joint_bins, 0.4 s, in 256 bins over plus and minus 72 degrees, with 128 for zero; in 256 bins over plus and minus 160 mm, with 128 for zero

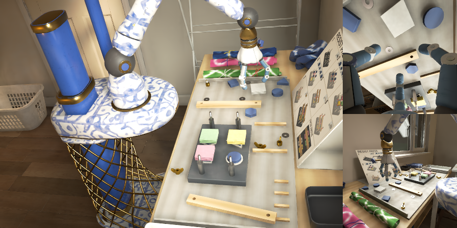R joints -42 37 -32 101 23 50 54, 510 145 96, 0 -2 -100, 58 -81 1, 80, tips 0 -48 146, 42 24 146, -42 24 147. Torso joints 521. Base. Camera 604 -1027 830, -29 76 -58, 96 23 -18

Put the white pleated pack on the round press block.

126 141 133 114 131 129 135 144 128 128 128 128 128 128 128 128 128 128 128 128 128
